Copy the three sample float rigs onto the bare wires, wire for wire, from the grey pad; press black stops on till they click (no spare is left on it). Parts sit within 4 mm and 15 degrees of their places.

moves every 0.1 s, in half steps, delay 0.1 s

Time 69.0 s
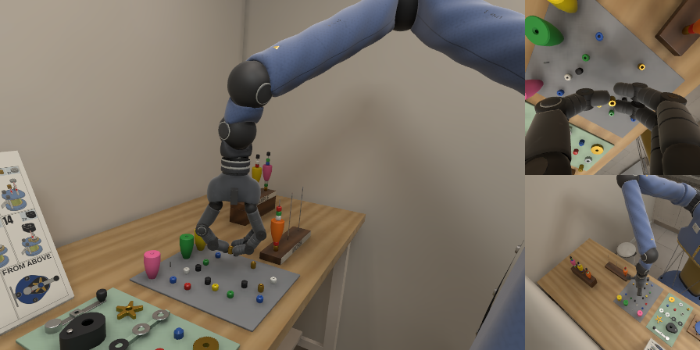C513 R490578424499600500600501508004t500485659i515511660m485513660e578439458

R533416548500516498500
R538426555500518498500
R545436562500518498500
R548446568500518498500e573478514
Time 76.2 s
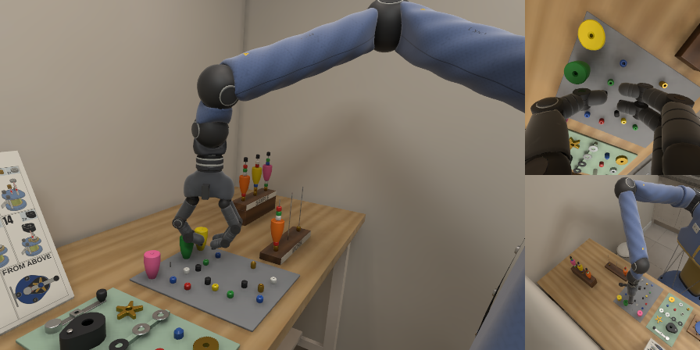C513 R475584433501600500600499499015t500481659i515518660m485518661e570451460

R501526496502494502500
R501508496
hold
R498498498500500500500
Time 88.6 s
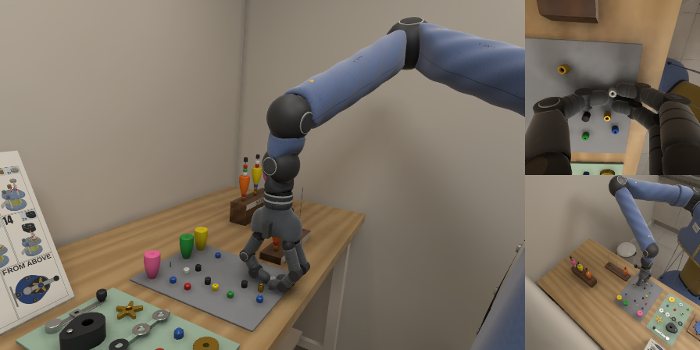C513 R513595418500600500588500453006t500483658i515514660m485509660e589459473

R500488498t500504500i500497500m500497500
R500478498t500505500i500499500
R500460498t500500499m500501500
R500442500t500499499m500502499
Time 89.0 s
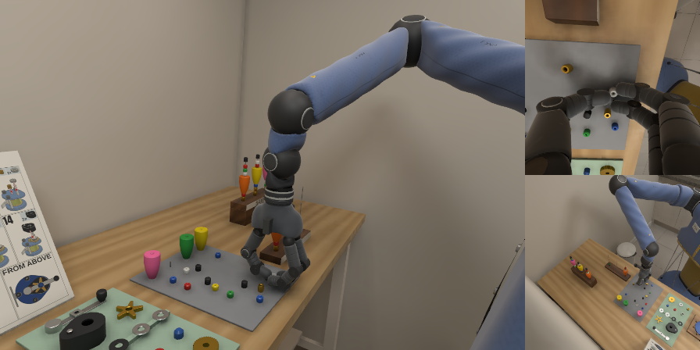C513 R513592418500600500588500453002t500486659i515514661m485507660e590457473

R500422510i500499499
R505410521t500501500i500498499e548442491
R511406534e558440491
R515410547e565450496
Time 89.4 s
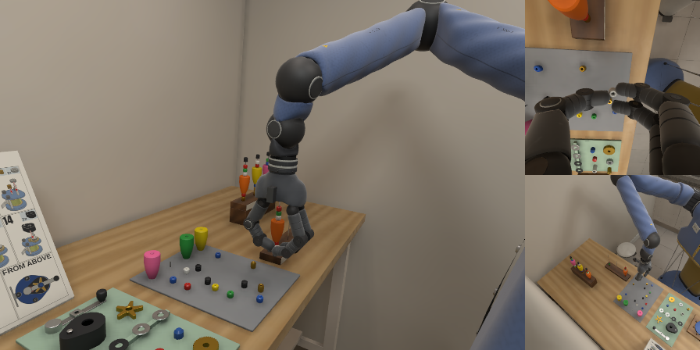C513 R514575421500600500588500453004t500485658i515514660m485510659e598447471

R519422562e569462501
R521432570e569470501
R522440578e568476503
R523446583e562480502
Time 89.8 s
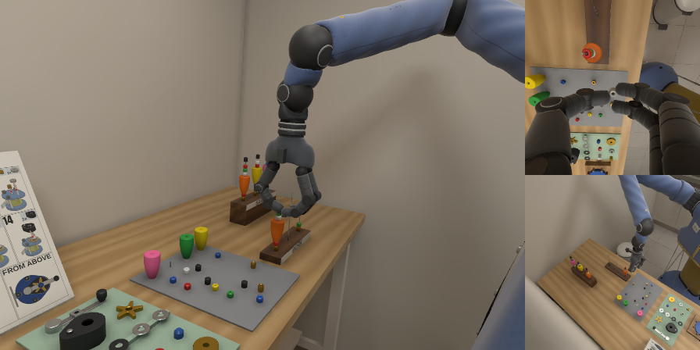C513 R518559436500600500588500453004t500485659i515514660m485510659e613437471

R527456585e558486503
R526464589e554492503
R528470592e550496504
R528476592e544500505
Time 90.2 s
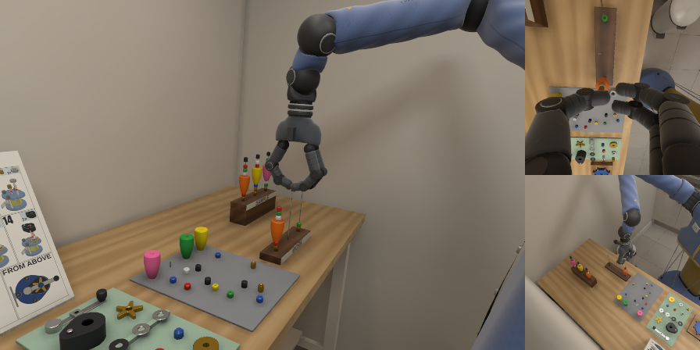C513 R524550456500600499588500453004t500485659i515514660m485510659e626434471

R528482593e538502506
R528488593e534506505
R527498585e525510506
R523506571e519514509
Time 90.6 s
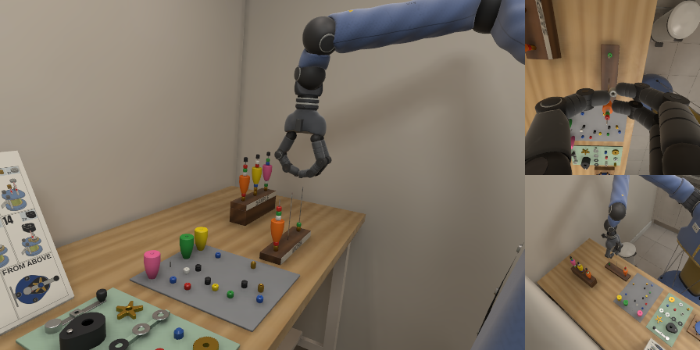C513 R531547477500600499588500453004t500485659i515514660m485510659e636434472

R513512545e509514509
R505518519
R500512502
hold
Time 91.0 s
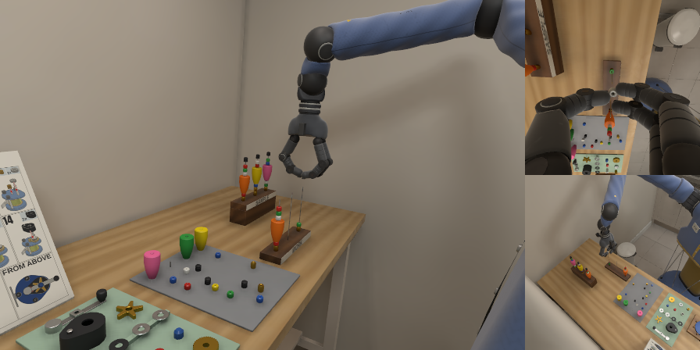C513 R534551486500600499588499453004t500485659i515514660m485510659e638436473

R499496496
hold
R500500498
R498516498
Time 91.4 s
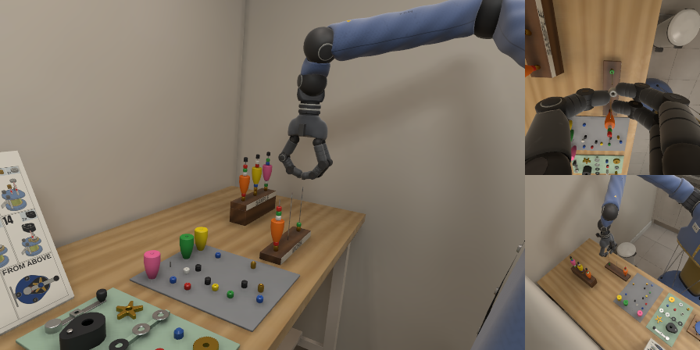C513 R533551486500600500588500453004t500485659i515514660m485510659e638436473

R499532496
R499532496
R499524496
R499520496
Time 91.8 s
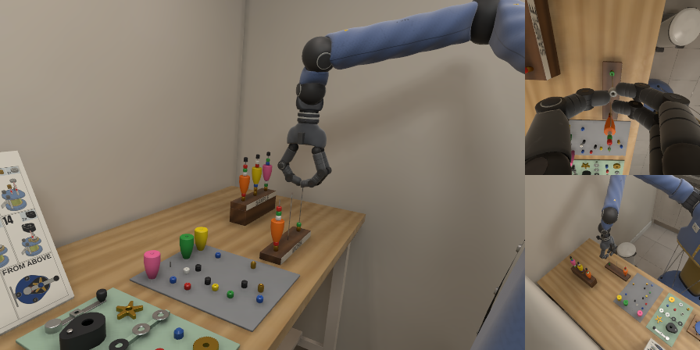C513 R533557486500600500588500453004t500485659i515514660m485510659e637439475

R498522498
R500540498
R501560496e492532515
R500576498
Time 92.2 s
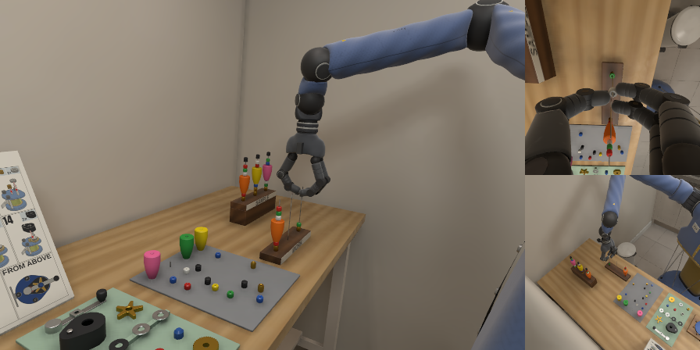C513 R533565485500600500588500453004t500485659i515514660m485510659e636443477

R498576498
R501560496
R501538496
R501516496
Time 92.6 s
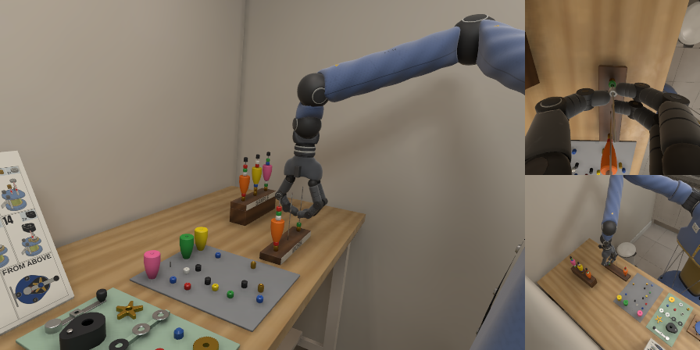C513 R533580486501600500588499453004t500485659i515514660m485510659e633452480

hold
hold
R498496498
hold
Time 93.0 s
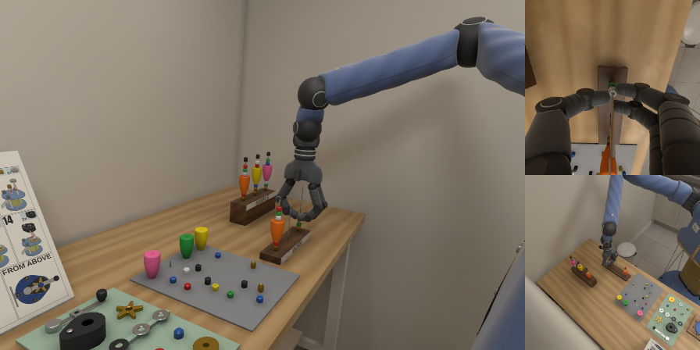C513 R533582485500600500588500453004t500485659i515514660m485510659e633453481

hold
Ri500499500
Rt500499500i500499500
Rt500498500i500502500m500502500
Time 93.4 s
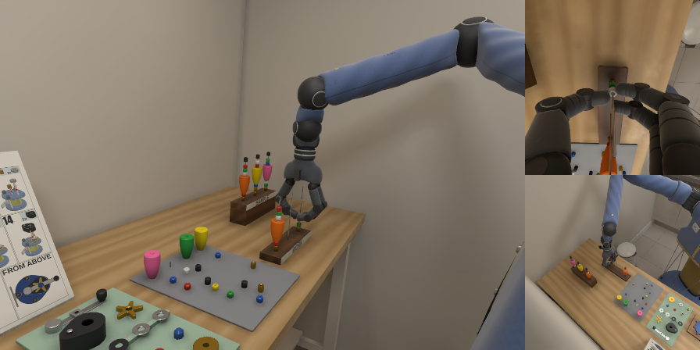C513 R533581485500600500588500453004t500485659i515514660m485510659e633453481

Rt500497500i500503500m500503500
Rt500496500i500505500m500505500
Rt500492500i500508500m500511501
Rt500485501i500515500m500518501
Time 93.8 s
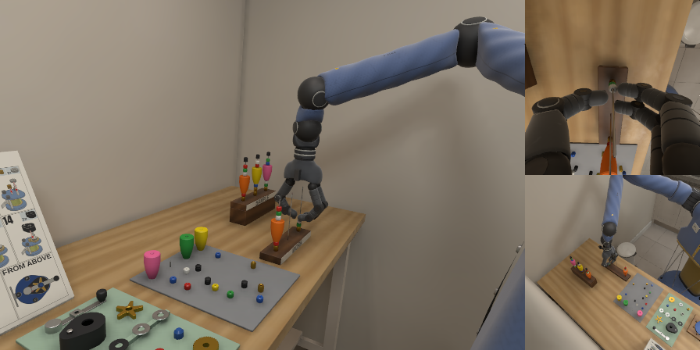C513 R533581485500600500588500453012t500481659i515518660m485514659e633453481

Rt500487501m500516501
Rm500510500
hold
Rt500499500
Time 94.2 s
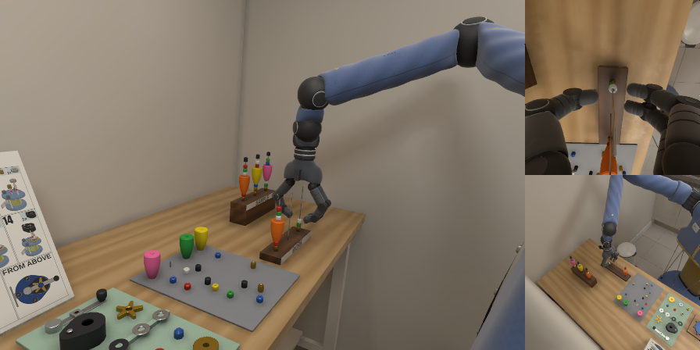C513 R533581485500600500588500453041t500467660i515531661m485531660e633453481

Rt500500499
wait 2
R500486498
R500468498
R499444496e508472489
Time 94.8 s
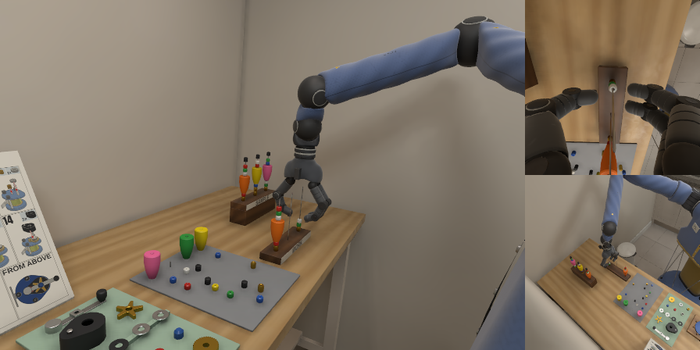C513 R533580486500600500588500453042t500467659i515531661m485531660e633453481

R499424496e511460483
R498408498e513454480
R498398498500500500500e514450476
R484404485
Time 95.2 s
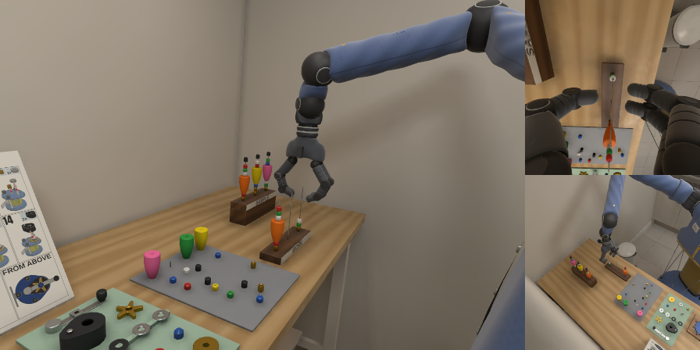C513 R533563485500600500588500453042t500467659i515531661m485531660e636444477

R457426463
R432456445
R417482434
R414496430e415496487
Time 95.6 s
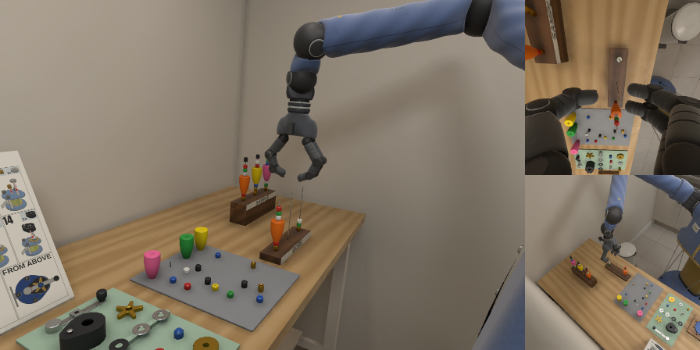C513 R523549477500600500588501453042t500467659i515531661m485531660e630436472

R416502428e415498485
R418504428e417504485
R418508428
R416512428
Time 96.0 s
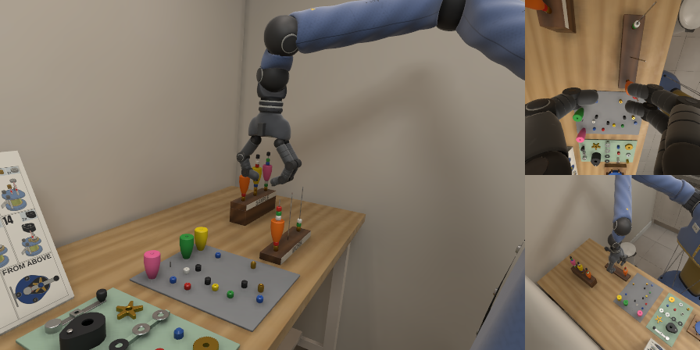C513 R505551462500600500588500453042t500467659i515531661m485531660e611435469

R416516430
R416516430e413518476
R416518430e413516472
R418522428e414522470
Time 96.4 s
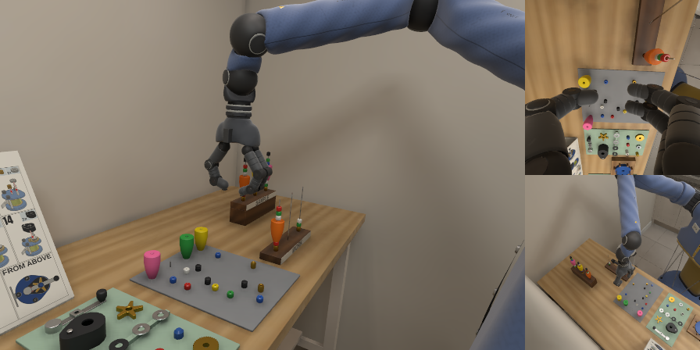C513 R486554447500600500588500453042t500467659i515531661m485531660e592437464

R418524430e414526468
R420526431
R420530433
R422536433
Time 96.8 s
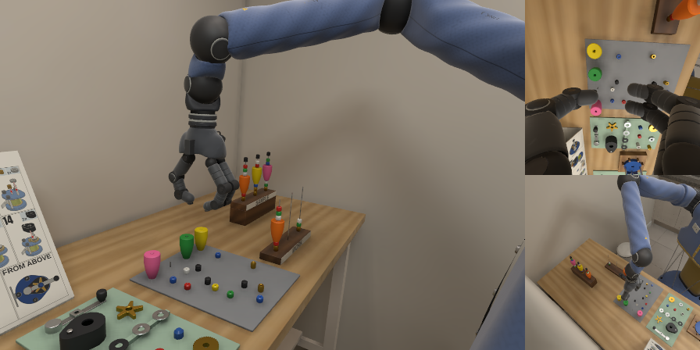C513 R468560433501600500588499453042t500467659i515531661m485531660e572442456

R424540433
R430548440
R441554450e435542465
R461552465
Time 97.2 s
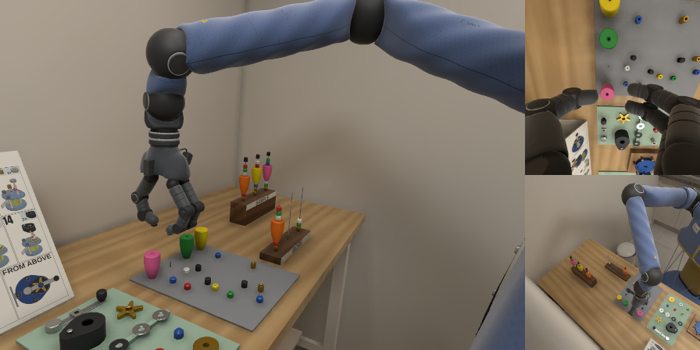C513 R452571420501600500588499453042t500467659i515531661m485531660e554450447

R482540483
R497526495
R502508498
hold
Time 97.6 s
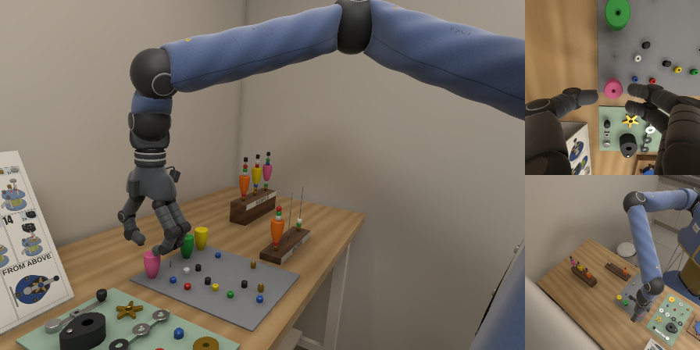C513 R448579417500600500588500453042t500467659i515531661m485531660e547456444

hold
hold
R500510500
R502522500
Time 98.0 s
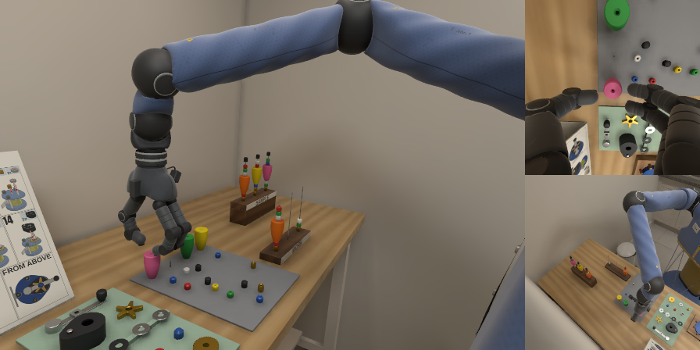C513 R448579417500600500588500453042t500467659i515531661m485531660e548456444

R502530498
R500530498
R500522498
R502514498
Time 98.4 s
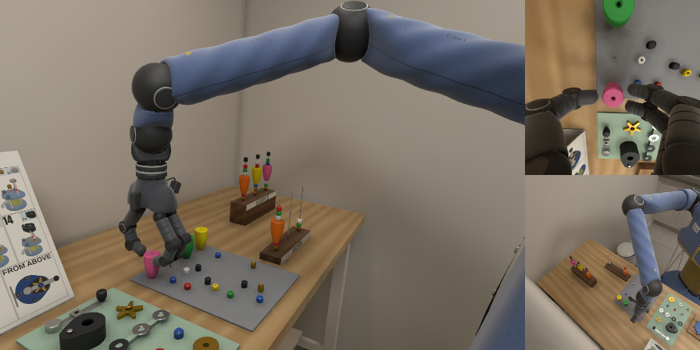C513 R448585417500600500588500453042t500467659i515531661m485531660e547460445

hold
R500500498
hold
hold
Rt500505500i500495500m500496500
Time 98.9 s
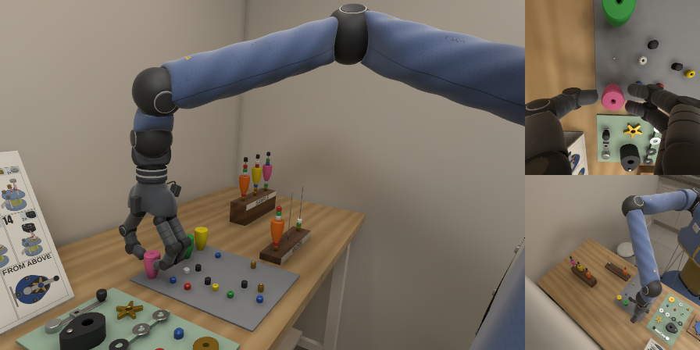C513 R448587417500600500588500453042t500467659i515531661m485531660e546461445

Rt500506500m500495500
Ri500494500m500495500
Rt500503500i500494500m500495500
Rt500502500i500494500m500495500
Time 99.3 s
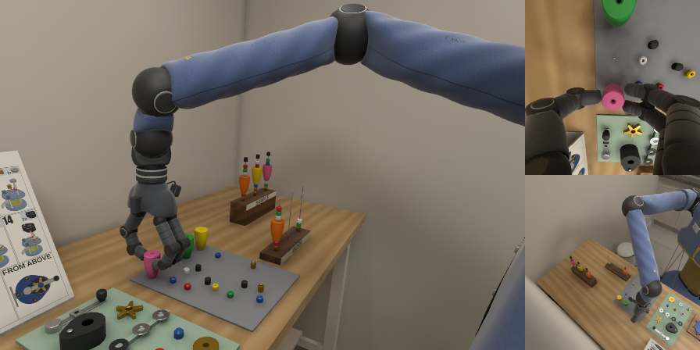C513 R448587417500600500588500453031t500472659i515526661m485526660e546461445

Rt500503500i500494500m500495500
Rt500498500i500494500m500495500
Rt500500499i500499499m500499499
Rt500501498
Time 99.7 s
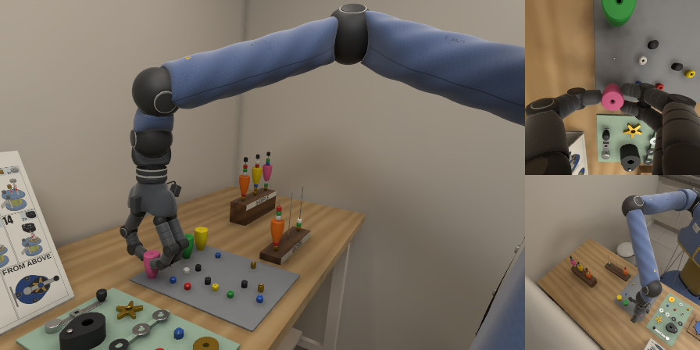C513 R448587417500600500588500453026t500472659i515520661m485522660e546461445

R500490498t500505499i500499499m500499500
R500478498t500504499m500498500
R500458498
R502440498
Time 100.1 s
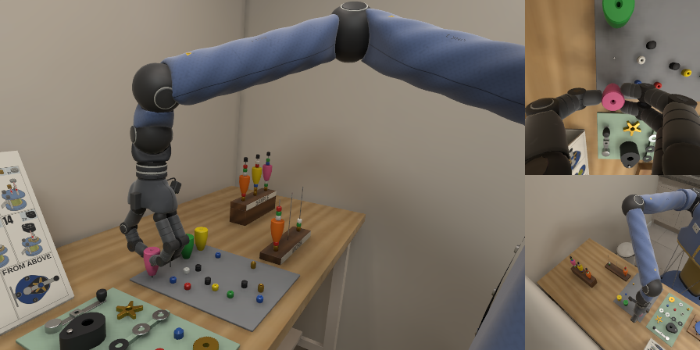C513 R448584417500600500588500453025t500474659i515521661m485522660e547460445

R513420508
R525410518e536444504
R541412533e551442512
R556424543
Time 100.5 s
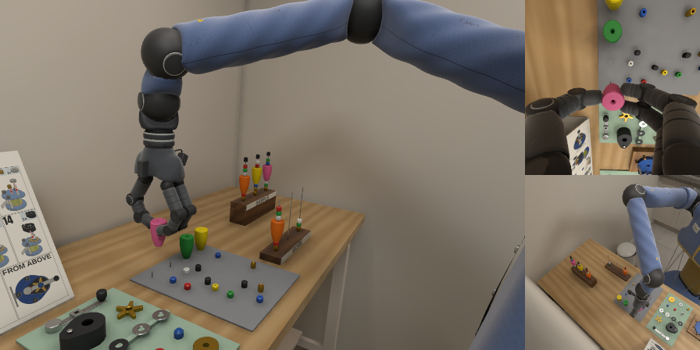C513 R452567420499600500588501453025t500474659i515521661m485522660e553450445

R565436553
R568442555
R572450558
R574456558
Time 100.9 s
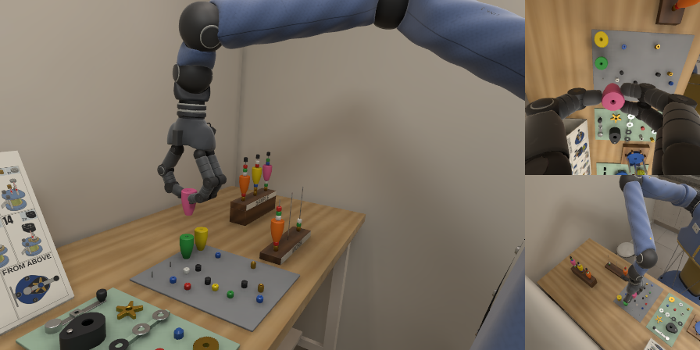C513 R466553432499600500588501453025t500474659i515521661m485522660e569440452

R575460561e575472528
R575462561
R575466561
R577470561
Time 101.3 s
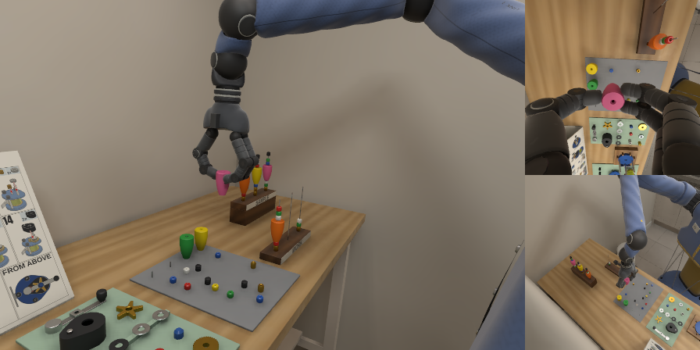C513 R483545446499600500588501453025t500474659i515521661m485522660e587433459

R577474561
R577474563e574468504
R577476563e572454491
R579476561e573470499
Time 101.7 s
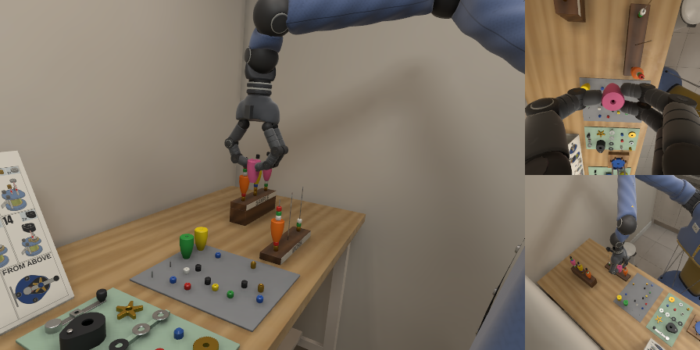C513 R501540460499600500588501453025t500474659i515521661m485522660e606429463

R581482561e575490512
R581486565e573500514
R579488565e571502511
R577492561e567504511
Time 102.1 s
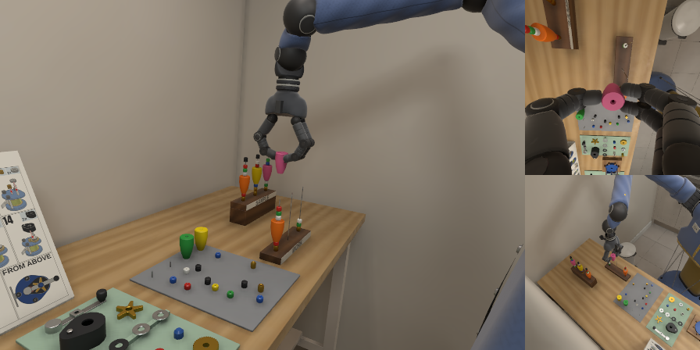C513 R518536474499600500588501453025t500474659i515521661m485522660e623424464

R572498556e559508511
R561506548e549512512
R540516529e527514510
R517518511
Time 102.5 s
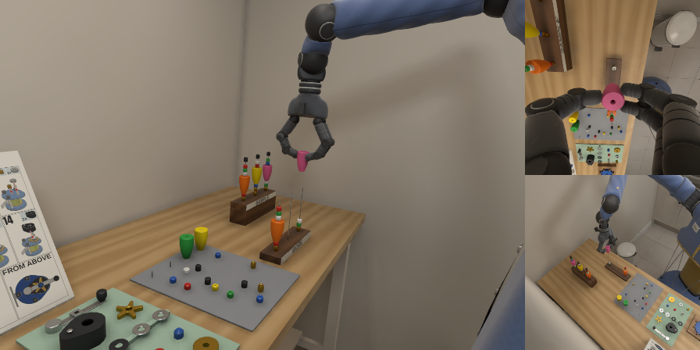C513 R533538486499600500588500453025t500474659i515521661m485522660e638425466

R504512501
hold
hold
hold
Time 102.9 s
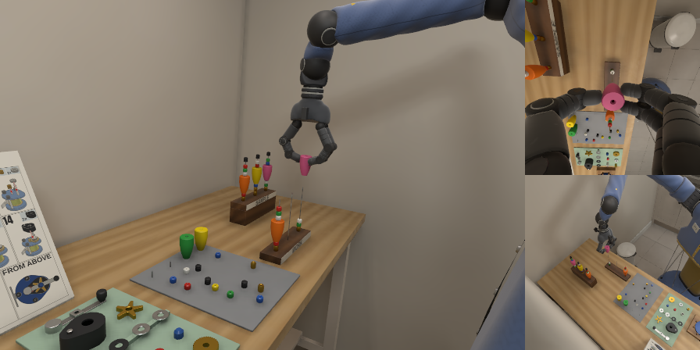C513 R534540487500600500588500453025t500474659i515521661m485522660e639427467

hold
R498514498t500502500i500497499m500497498
R499532496
R501536496
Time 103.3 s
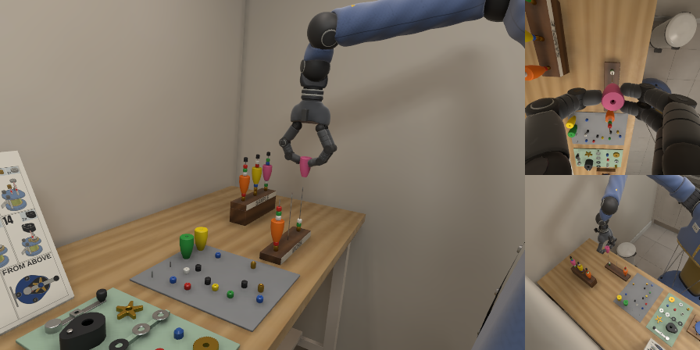C513 R534543487500600500588500453025t500473659i515521660m485522660e639427468

R501530496
R499522496
R499516496
R499520496
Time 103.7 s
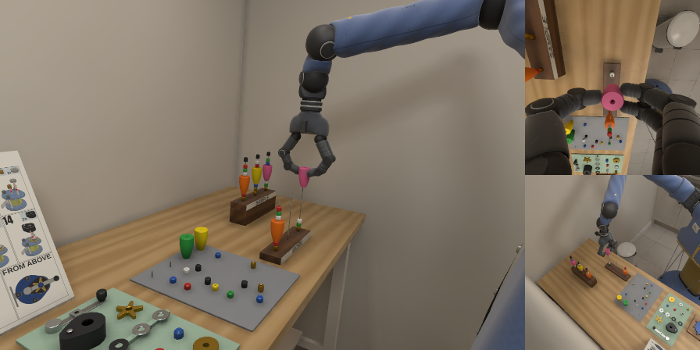C513 R534549487500600500588500453025t500473659i515520660m485522660e638431470

R501530496
R501548496e492526515
R501564496e487534518
R500570498e486540522
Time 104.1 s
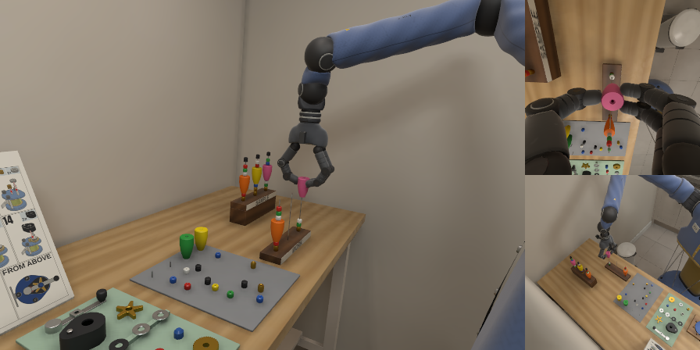C513 R534558487500600500588500453025t500473659i515520660m485522660e637435472

R500568498
R501550496
R501530496
R501512496
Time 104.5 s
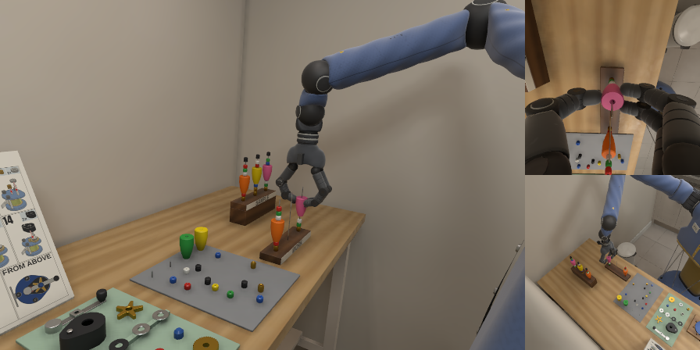C513 R534571487500600500588500453025t500473659i515520660m485522660e635442476

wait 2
Rt500502499i500499500m500499500
Rt500501500
Rt500499500i500501500m500501500
Rt500498500i500502500m500502500
Rt500497500i500504500m500504500
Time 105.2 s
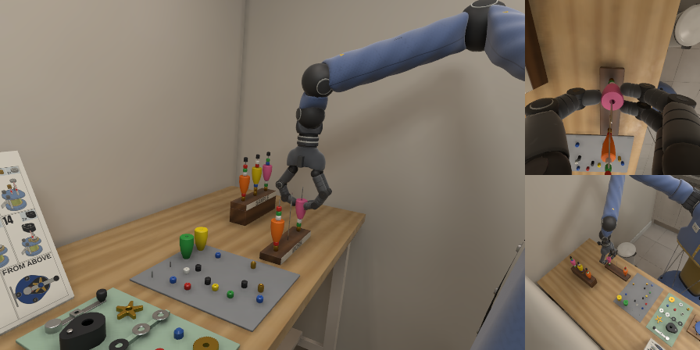C513 R535573487500600500588500453027t500472659i515521661m485522660e635444477

Rt500496501i500505500m500505500
Rt500496500i500507500m500505500
Rt500499499m500504500
Ri500503499
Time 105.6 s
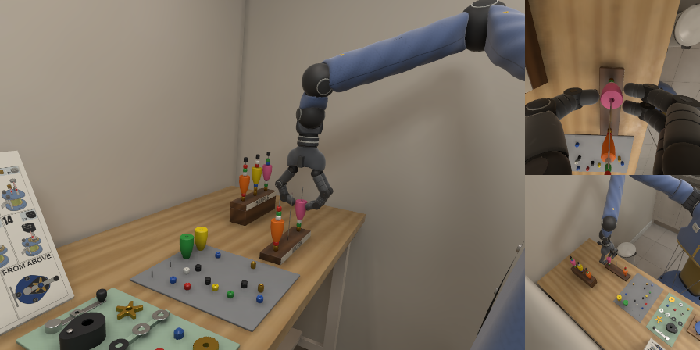C513 R535573487500600500588500453037t500468660i515527661m485528660e635444477

hold
R498494498t500501500
R498478498
R498460498
R501440496
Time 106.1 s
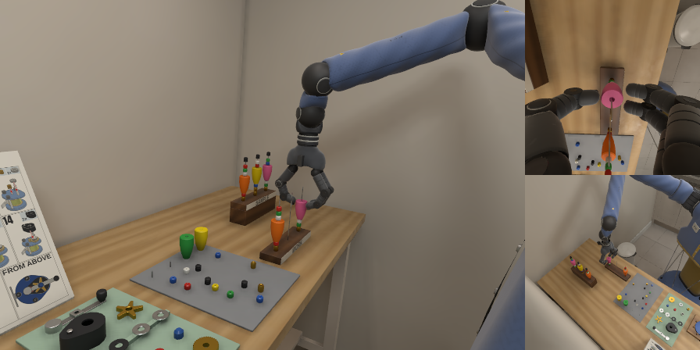C513 R534571487500600500588500453038t500469659i515529660m485529660e635443477

R497428495e505464481
R484422487
R468426475500502498500
R444450457500510498500
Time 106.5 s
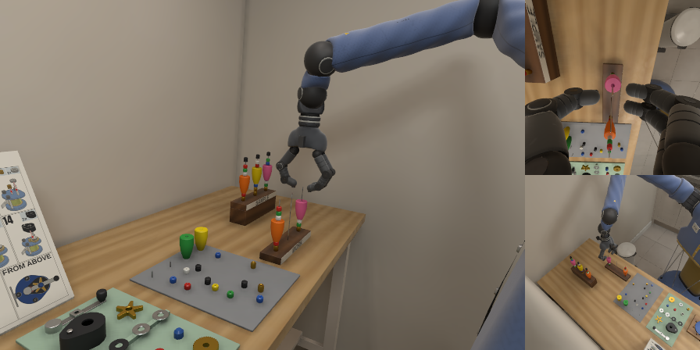C513 R533557486499600500588501453037t500469659i515529660m485529660e636435472

R426478442500520500500e433496491
R419496437500528500500e424504494
R417502434500534500500e422512496
R419508435500534500500e420520495
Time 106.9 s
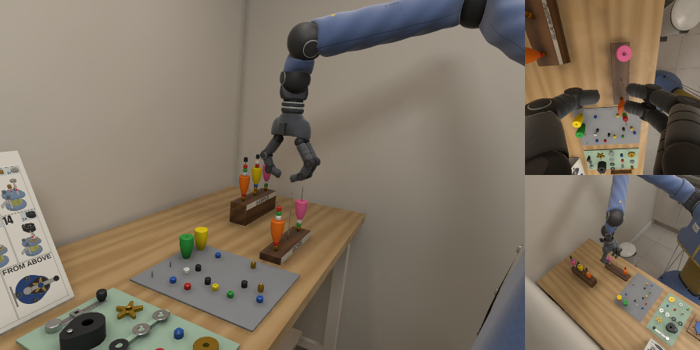C513 R519550476500600500581500441037t500469659i515529660m485529660e623432469

R419514437500534500500e420524495
R421520437500534502500e420528495
R421524437500534502500
R425532439500534500500
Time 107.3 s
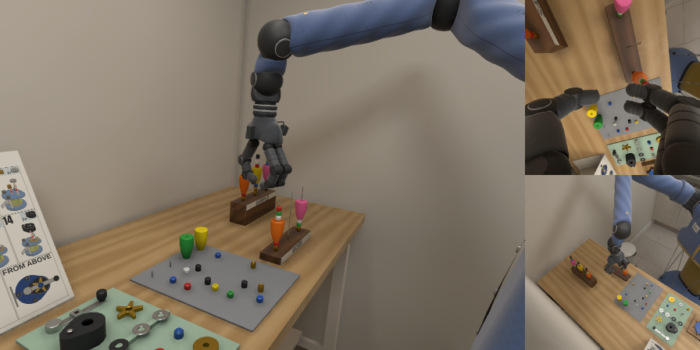C513 R501554462500600500562500422037t500469659i515529660m485529660e605436468

R426538442500536500500
R432550445500536502500
R439560450502534502500e430552495
R457566463502534500500e444552497
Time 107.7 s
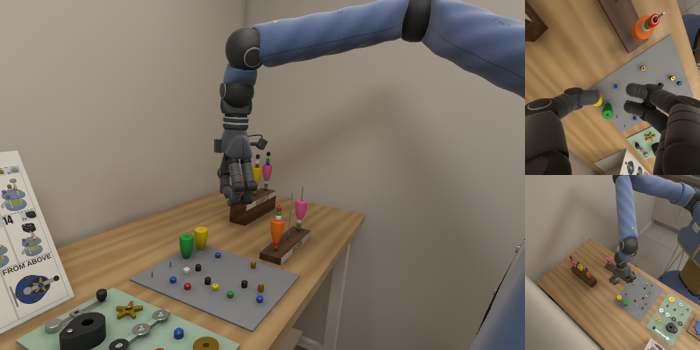C513 R485563450501600500539500408037t500469659i515529660m485529660e588445466

R472564475500532502500e461556506
R488552488500526502500
R497534495500520502500
hold
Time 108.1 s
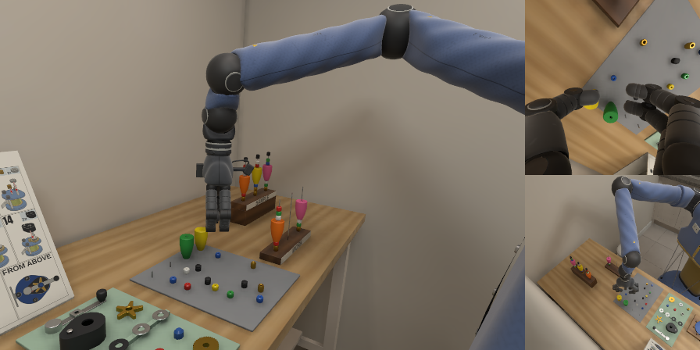C513 R478576445501600500516500401037t500469659i515529660m485529660e578455466

R501502496
R499498496502500500500
hold
hold
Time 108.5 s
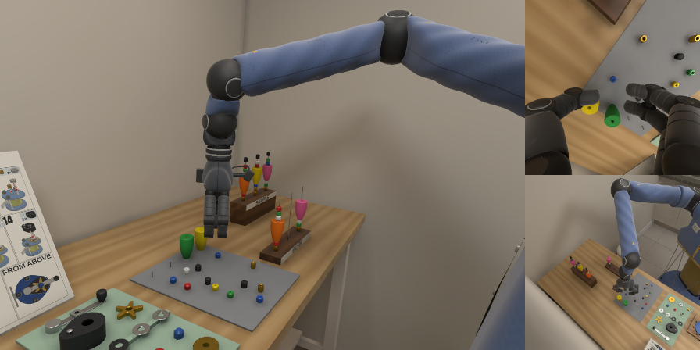C513 R478579445500600500512500401037t500469659i515529660m485529660e578457467

R501506496t500504500i500496500m500496500
R501516494t500512500i500488500m500488500
R501524496t500505500i500496500m500495500
R500526498t500500499m500500499
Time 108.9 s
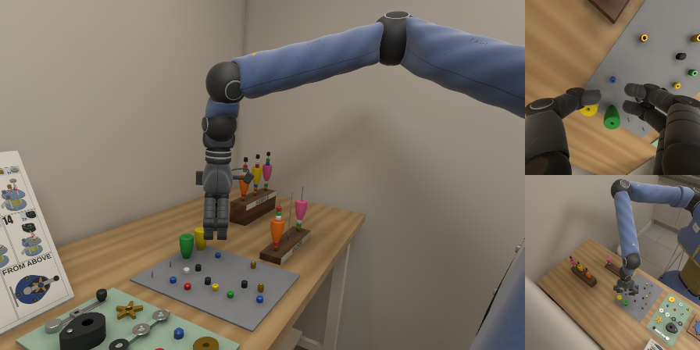C513 R478581444500600500512500401028t500474659i515525660m485525660e577458467

R500528498t500499500i500497500m500497500
R501528496t500502500i500495500m500495500
R501528496t500504500
R498528498t500505500i500497500m500497500
